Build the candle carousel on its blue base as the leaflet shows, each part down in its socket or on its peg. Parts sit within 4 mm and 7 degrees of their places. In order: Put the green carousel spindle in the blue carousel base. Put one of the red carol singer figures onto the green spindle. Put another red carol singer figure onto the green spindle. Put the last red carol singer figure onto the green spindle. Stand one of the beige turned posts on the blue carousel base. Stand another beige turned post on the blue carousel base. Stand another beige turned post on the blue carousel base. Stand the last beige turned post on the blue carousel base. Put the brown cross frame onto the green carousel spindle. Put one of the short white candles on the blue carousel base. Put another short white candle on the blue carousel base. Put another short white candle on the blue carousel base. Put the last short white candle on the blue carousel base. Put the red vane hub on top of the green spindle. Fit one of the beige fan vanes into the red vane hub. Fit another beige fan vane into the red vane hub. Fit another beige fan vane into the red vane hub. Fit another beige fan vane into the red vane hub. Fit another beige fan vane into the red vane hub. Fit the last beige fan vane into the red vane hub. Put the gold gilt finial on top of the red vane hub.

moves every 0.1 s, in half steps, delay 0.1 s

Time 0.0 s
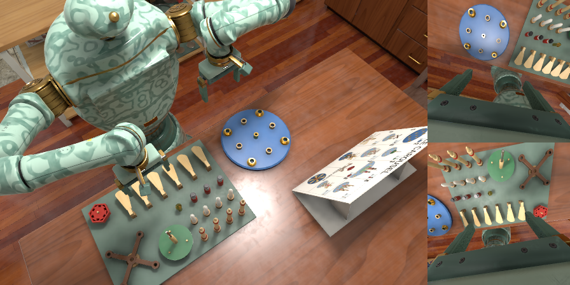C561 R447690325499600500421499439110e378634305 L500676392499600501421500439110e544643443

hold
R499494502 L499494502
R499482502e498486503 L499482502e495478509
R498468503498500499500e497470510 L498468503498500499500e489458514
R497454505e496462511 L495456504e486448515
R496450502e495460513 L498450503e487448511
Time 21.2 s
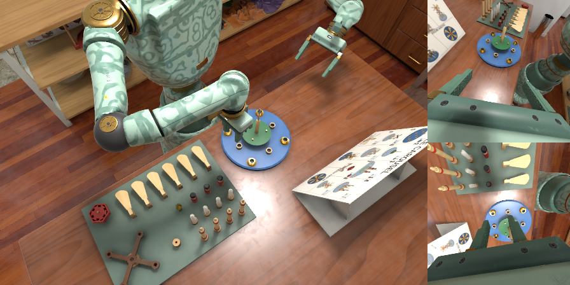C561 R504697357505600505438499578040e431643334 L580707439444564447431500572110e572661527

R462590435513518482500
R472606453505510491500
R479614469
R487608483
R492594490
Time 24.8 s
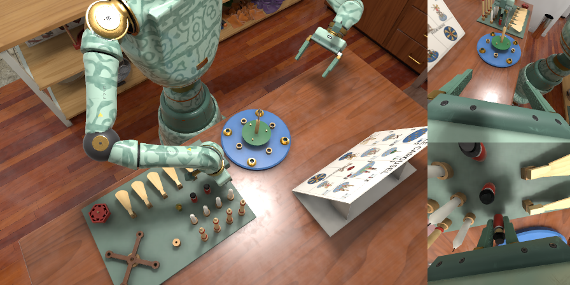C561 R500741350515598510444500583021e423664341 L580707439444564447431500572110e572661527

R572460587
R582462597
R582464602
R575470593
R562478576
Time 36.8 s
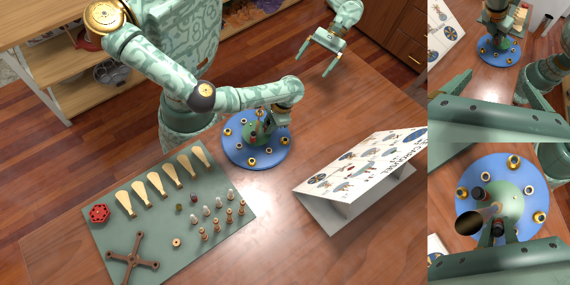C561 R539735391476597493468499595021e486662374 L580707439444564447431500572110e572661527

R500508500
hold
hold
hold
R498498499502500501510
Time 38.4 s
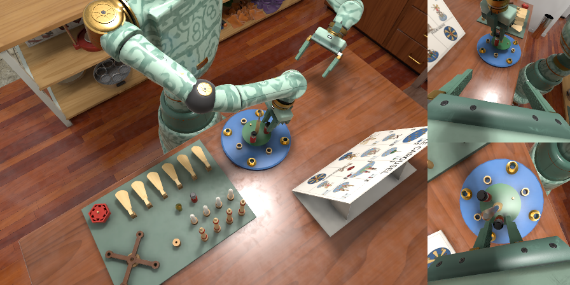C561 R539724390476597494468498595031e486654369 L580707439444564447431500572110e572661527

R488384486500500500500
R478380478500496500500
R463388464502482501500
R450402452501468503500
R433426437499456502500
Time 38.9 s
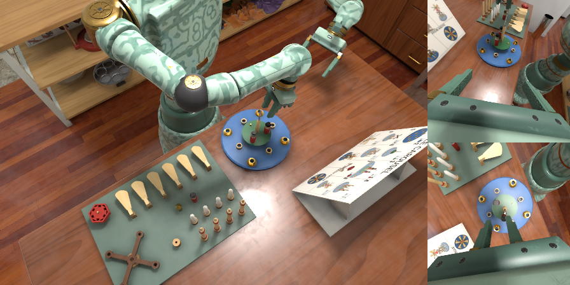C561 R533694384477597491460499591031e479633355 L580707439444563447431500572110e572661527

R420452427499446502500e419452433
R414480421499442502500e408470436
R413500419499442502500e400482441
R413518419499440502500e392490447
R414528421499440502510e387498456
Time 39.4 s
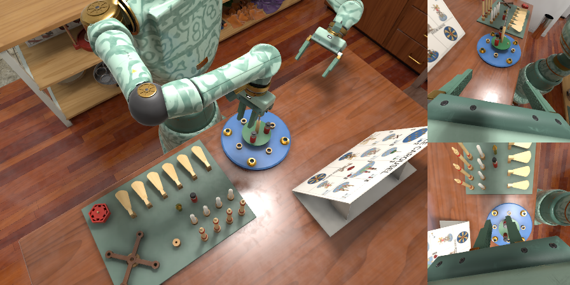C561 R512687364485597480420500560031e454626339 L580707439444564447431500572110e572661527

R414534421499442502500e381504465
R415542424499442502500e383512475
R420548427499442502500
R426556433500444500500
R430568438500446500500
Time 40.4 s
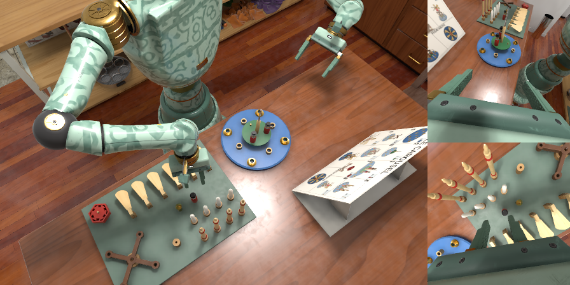C561 R476719331505597475403500478041e408636335 L580707439444564447431500572110e572661527

R492562493
R498540499
R500520500
R500506500
hold
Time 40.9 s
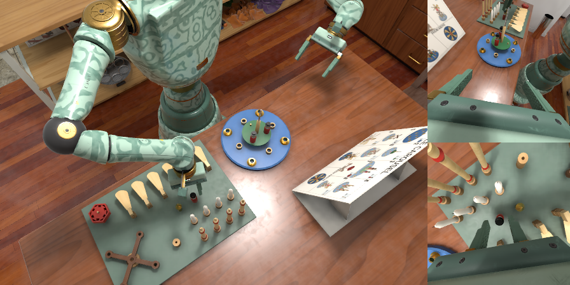C561 R474734329506597475403500476041e409643335 L580707439444564447431500572110e572661527

hold
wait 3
R499516502
R499534502
R499544502
R500548500
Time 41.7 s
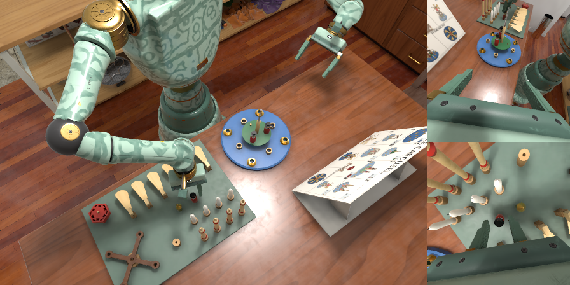C561 R474739329506597475403500477041e412646336 L580707439444564447431500572110e572661527

R500542500
R499532502
R499518502
hold
hold
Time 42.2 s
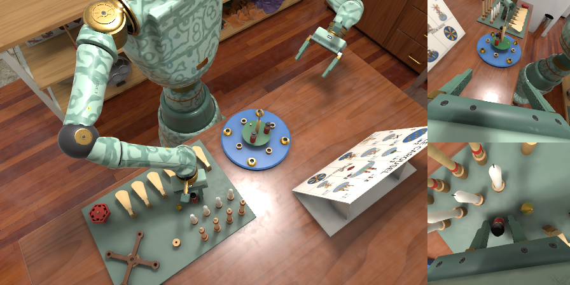C561 R474748329506597475403500477041e414650336 L580707439444564447431500572110e572661527

R500498500500500500460
hold
hold
hold
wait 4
R499488502
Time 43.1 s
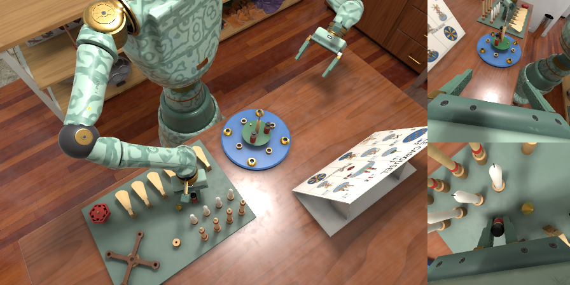C561 R474748329506597475403500477020e414650336 L580707439444564447431500572110e572661527

R501474503
R513458517
R529446538
R550440565
R566440585e565484492
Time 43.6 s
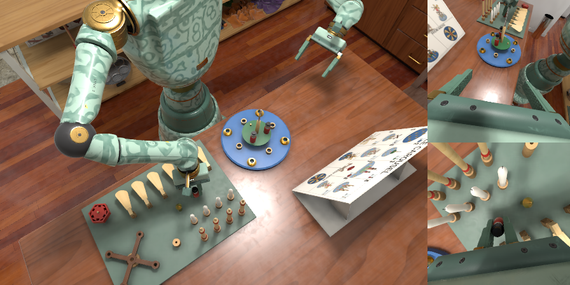C561 R477740333506597475403500477020e414646335 L580707439444564447431500572110e572661527

R572440594502500501500e582484495
R576440596e592482498
R575440598503498499500e598486507
R573442597
R575442598
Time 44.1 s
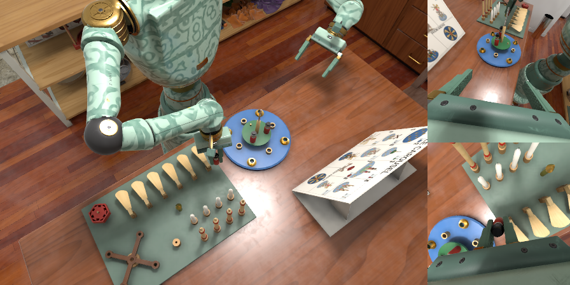C561 R497722360506597476403500476020e441641336 L580707439444564447431500572110e572661527

R575448598
R577460601502500501500
R579476602
R571508593
R556542575501498498500
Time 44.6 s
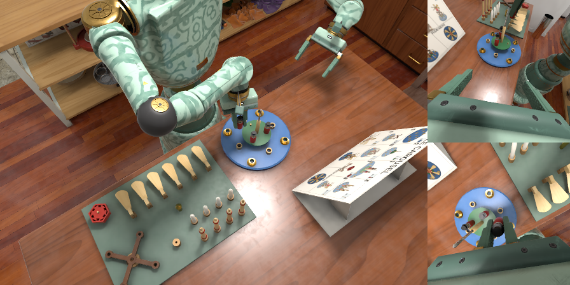C561 R518712387505597476403499476020e471640349 L580707439444564447431500572110e572661527

R537572552
R522584529
R509570512e512538523
R501550503
R499524497
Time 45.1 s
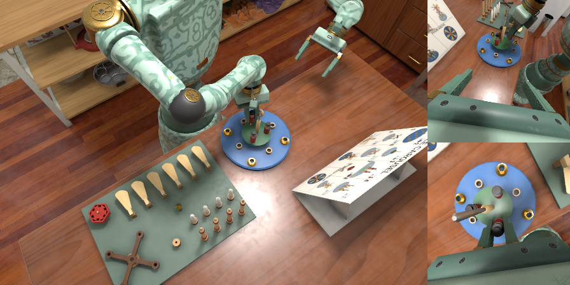C561 R526728397505597477403499475020e479650358 L580707439444564447431500572110e572661527

R498508499
hold
R498500499
hold
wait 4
R500502500
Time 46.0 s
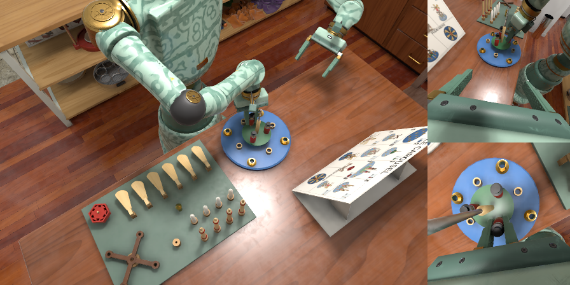C561 R526732397506597477403500475020e478652358 L580707439444564447431500572110e572661527

R500506500499500502500
R499508502
R499510502
R499510502
R499510502
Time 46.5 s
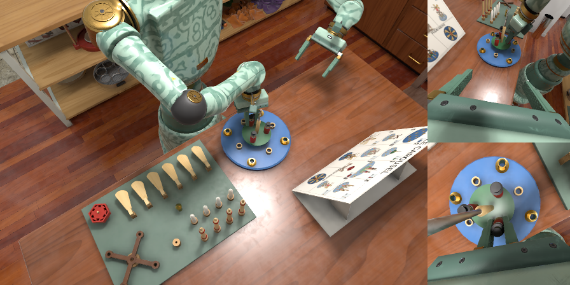C561 R526734397505597476403499475020e479653359 L580707439444564447431500572110e572661527

R500510500500502500500
R500510500
R499506502500502500500
R499502502
hold
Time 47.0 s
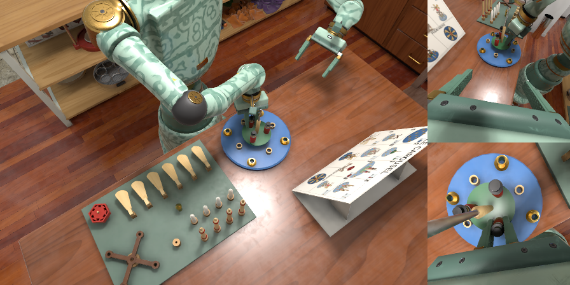C561 R526736397505597476403499477020e479655360 L580707439444564447431500572110e572661527

hold
R498500499500500500510
hold
hold
hold
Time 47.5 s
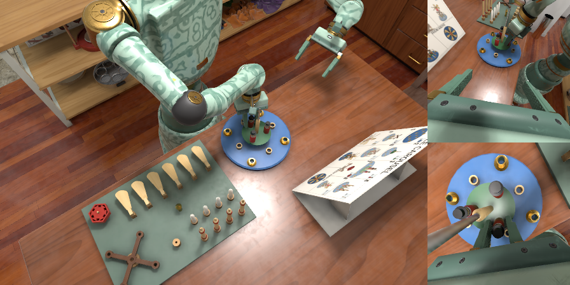C561 R526736397505597476403499477030e479655360 L580707439444564447431500572110e572661527

hold
hold
R500486500
R502470501
R502450501
R500432500
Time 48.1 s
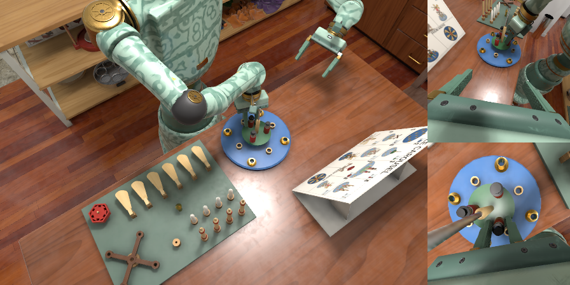C561 R526732397505597476403499477030e479650359 L580707439444564447431500572110e572661527

R501412498
R500396496
R499386486e488430477
R497382473502502501500
R494390452503510502500
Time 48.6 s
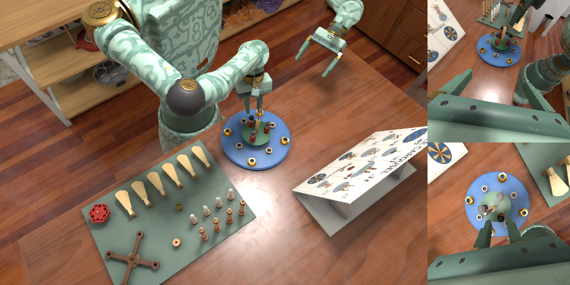C561 R526709396505597476403499476030e478636355 L580707439444563447431500572110e572661527

R490402434505518503500
R486430413508526502500
R483458395511530502500
R480490384512532500500
R480514381512532500506
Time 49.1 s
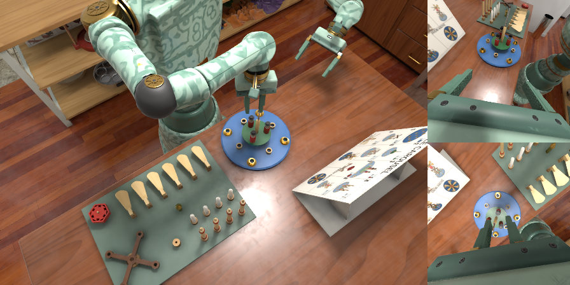C561 R523686373500599484400499497030e460624342 L580707439444563447431500572110e572661527

R480530384510532499500e438534471
R481538387510532499500
R480542388510534499500
R482542389509532496500
R483542388508530495500
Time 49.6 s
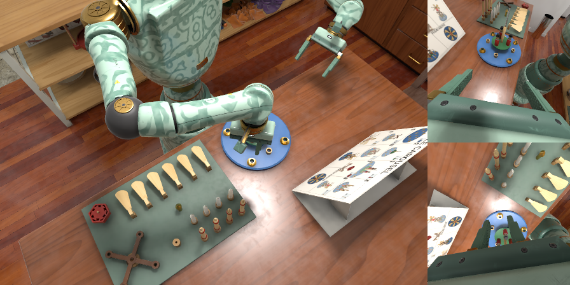C561 R518696342497600495404499527036e447632336 L580707439444564447431500572110e572661527

R483544392508528495500
R486550410505520496500
R490554434501512498500
R495546465
R499534486
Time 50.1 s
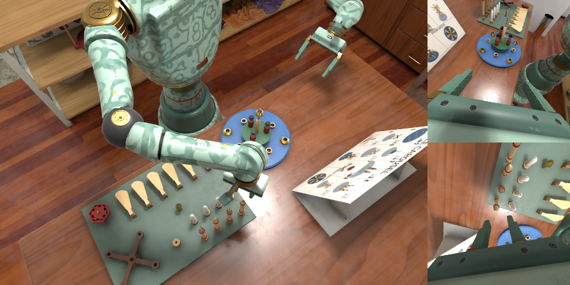C561 R514709319500600501411499545036e446640337 L580707439444564447431500572110e572661527

R499520497
R500506500
hold
hold
hold
hold
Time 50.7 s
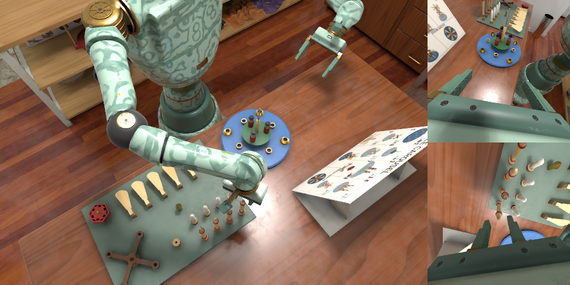C561 R515712318500600501410500545036e446641337 L580707439444564447431500572110e572661527

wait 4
R499498502
hold
hold
hold
R497516501
R497532501
R497544501
R499546502
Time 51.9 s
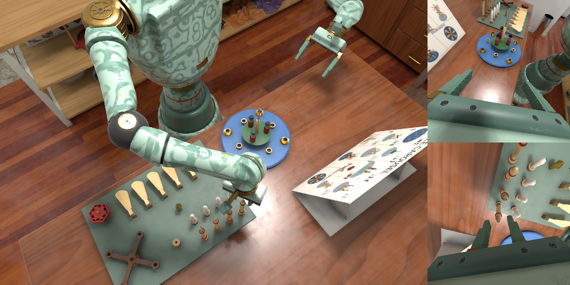C561 R514716318500600501411500545036e447643337 L580707439444564447431500572110e572661527

R497544501
R500532500
R500518500
hold
hold
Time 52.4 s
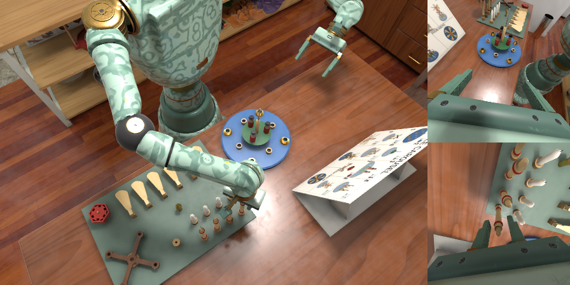C561 R514725318500600501410500545036e449648339 L580707439444564447431500572110e572661527

R497498501500500500464
hold
hold
hold
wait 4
R500492500
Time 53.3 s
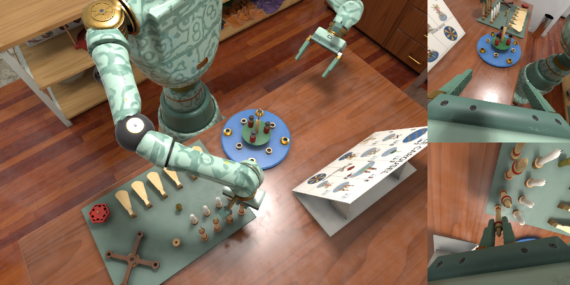C561 R514725318500600501411500545016e448648339 L580707439444564447431500572110e572661527

R500482500
R500468500
R502458504
R509458519
R520464544
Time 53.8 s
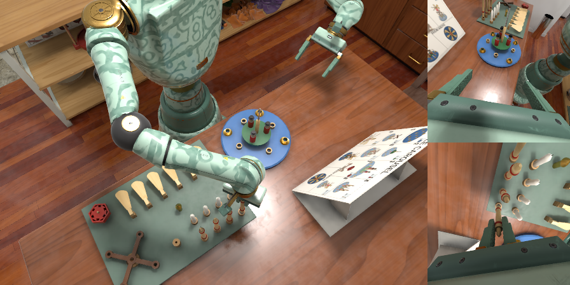C561 R515717320500600500410500545016e447644338 L580707439444564447431500572110e572661527

R537476578
R553486603
R558492618
R559494623
R559494621e561514531
